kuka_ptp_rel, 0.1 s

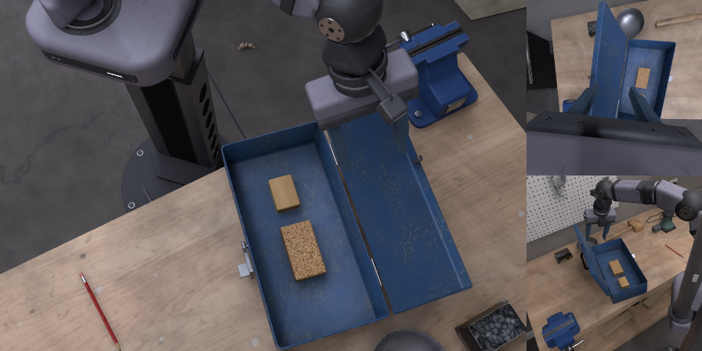R joints -74 32 65 -1 64 42, 223 557 341, 10 31 -95, 54 -82 -21, 72. Torso joints 936. Camera 555 494 1037, -34 -11 -94, -30 95 0

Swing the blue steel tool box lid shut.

PTP_REL {A1 -1.15, A2 3.05, A3 -5.42, A4 -0.38, A5 2.39, A6 1.17}
